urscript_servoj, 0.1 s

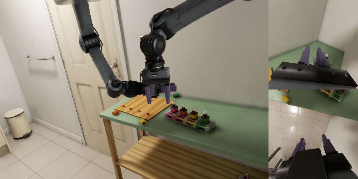R joints 61 23 -124 124 -65 -47 143, 151 -120 223, 0 0 -100, 71 -71 0, 60. L joints 6 21 -91 68 61 12 -140, 339 21 179, 86 -50 -9, -51 -86 0, 27. Torso joints 757. Base. Camera -231 -683 538, 42 83 -36, 86 -50 -14
servoj([1.0583, 0.4074, -2.1632, 2.1691, -1.1376, -0.8266, 2.5043]) # right
rq_move(92) # right
servoj([0.1008, 0.3697, -1.5867, 1.1859, 1.0629, 0.2124, -2.4429]) # left
rq_move(183) # left
set_torso([0.757])
set_base([0.000, 0.000, 0.0000])

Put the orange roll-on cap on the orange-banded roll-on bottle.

servoj([1.0589, 0.4070, -2.1627, 2.1693, -1.1388, -0.8262, 2.5055]) # right
servoj([0.0187, 0.4346, -1.5627, 1.2757, 1.1026, 0.1032, -2.4736]) # left
rq_move(140) # left
